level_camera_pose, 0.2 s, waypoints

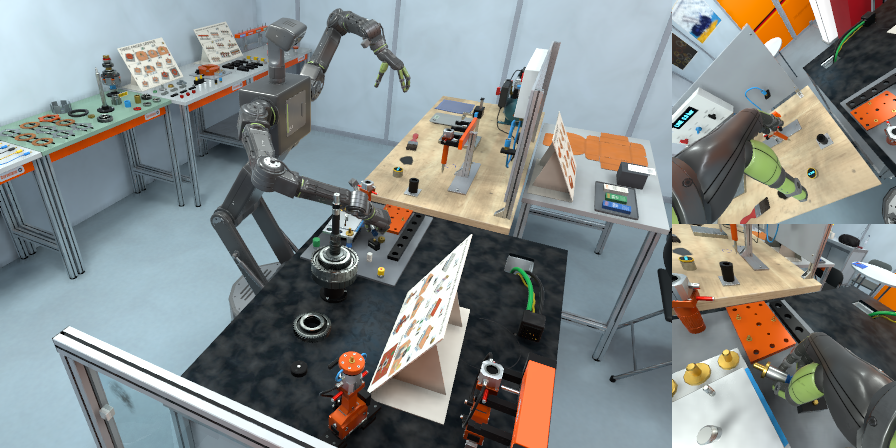R 162 936 1442, -12 91 39, 96 1 27, 7, tips 15 31 124, 16 61 126, 7 45 63, -10 42 56, -22 42 51. L 231 553 1874, 0 100 0, -92 0 40, 96, tips 15 12 123, 21 -106 124, 4 -106 125, -13 -107 122, -28 -104 102. Base. Camera 1834, 2 54 84, 100 -3 0
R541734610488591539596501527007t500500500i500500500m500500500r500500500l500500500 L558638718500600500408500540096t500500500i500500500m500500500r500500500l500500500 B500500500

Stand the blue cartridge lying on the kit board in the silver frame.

R543732610493591540599501514000t503518495i502482493m500499500r499500499l501499501
